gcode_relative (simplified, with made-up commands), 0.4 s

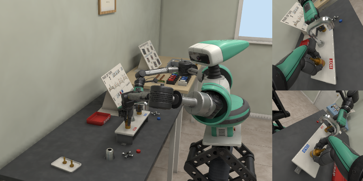R 489 -104 105, 0 0 -100, -14 99 0, 21, tips 14 28 124, 24 64 126, 6 64 125, -10 43 56, -22 42 51. L 488 108 106, 0 0 -100, -48 88 0, 20, tips 17 -30 123, 24 -65 124, 5 -66 125, -10 -43 56, -22 -42 51. Base. Camera -2 1510 812, 29 -90 -33, -95 -31 2

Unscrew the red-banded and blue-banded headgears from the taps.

T1 G91 G1 X-0.5 Y-0.6 Z0.1 A0.0 B-0.2 C27.4 S6.6
T1 M100 (thumb) 0.0 -2.8 1.2
T1 M100 (index) -0.1 1.6 0.1
T1 M100 (middle) 0.6 2.6 1.1
T2 G91 G1 X-0.8 Y0.0 Z-0.9 A0.1 B-0.3 C27.2 S5.8
T2 M100 (thumb) -1.9 -0.1 -0.1
